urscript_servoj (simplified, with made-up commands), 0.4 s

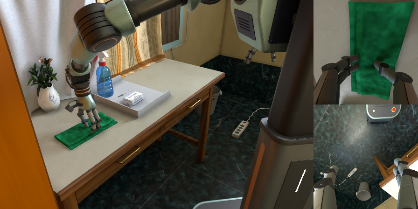R joints 27 0 87 0 -114 -90, 544 -237 161, 0 0 -100, 0 100 0, 126, tips 0 -75 146, 12 74 147, -12 74 147. L joints -34 70 73 84 -56 -158, 238 637 22, -7 -6 -100, 72 69 -9, 35, tips 0 28 145, 12 -25 146, -12 -24 146. Torso joints 775. Camera -599 475 588, 86 -12 -50, -13 -99 0
right: servoj([0.4733, -0.0006, 1.5237, -0.0016, -1.9971, -1.5718])
right: rq_move(0)
right: set_thumb([0.000, -0.075, 0.146])
right: set_index([0.012, 0.074, 0.147])
right: set_middle([-0.012, 0.074, 0.147])
left: servoj([-0.5956, 1.2147, 1.2818, 1.4575, -0.9828, -2.7490])
left: rq_move(184)
left: set_thumb([0.000, 0.028, 0.145])
left: set_index([0.012, -0.025, 0.146])
left: set_middle([-0.012, -0.024, 0.146])
set_torso([0.775])

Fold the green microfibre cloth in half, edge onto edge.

right: servoj([0.4730, 0.0002, 1.5242, -0.0006, -1.9973, -1.5718])
left: servoj([-0.4548, 1.1461, 1.1807, 1.4095, -1.1190, -2.8308])
left: rq_move(250)
left: set_thumb([0.000, 0.009, 0.140])
left: set_index([0.012, -0.010, 0.143])
left: set_middle([-0.012, -0.010, 0.143])
